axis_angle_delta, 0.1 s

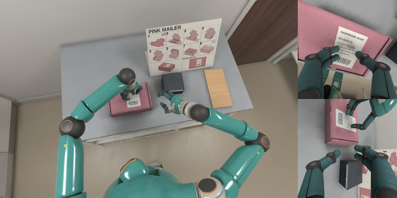R 452 -169 1024, 56 48 -68, 76 2 64, 33, tips 0 -26 146, 12 24 147, -12 24 146. L 528 -21 967, 0 -1 -100, 29 -96 1, 38, tips 0 28 145, 12 -27 147, -12 -27 147. Base. Camera 203 -45 1852, 30 -7 -95, -18 -98 1

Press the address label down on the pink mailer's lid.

right position: 0.1 0.0 -0.1; rotation: -0.11 0.83 -0.55 0.1; gripper: 3.3; thumb: 0.0 0.0 0.0; index: 0.0 0.0 0.0; middle: 0.0 0.0 0.0
left position: -0.2 0.0 -1.1; rotation: -0.01 0.24 -0.97 0.9; gripper: 3.8; thumb: 0.0 0.1 0.0; index: 0.0 0.0 0.0; middle: 0.0 0.0 0.0
base: 0.0 0.0 0.0
